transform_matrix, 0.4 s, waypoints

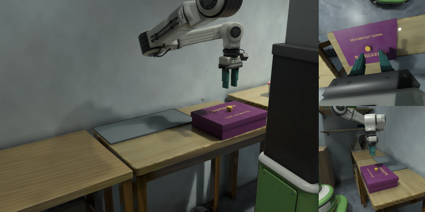R 561 -210 205, -1 -1 -100, -21 98 -1, 40. Base. Camera -523 523 535, 89 -33 -31, -36 -93 -2
matrix: -0.977 -0.213 -0.008 0.561 -0.213 0.977 -0.008 -0.210 0.009 -0.006 -1.000 0.205; gripper: 0.040
base: 0.000 0.000 0.000

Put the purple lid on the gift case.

done
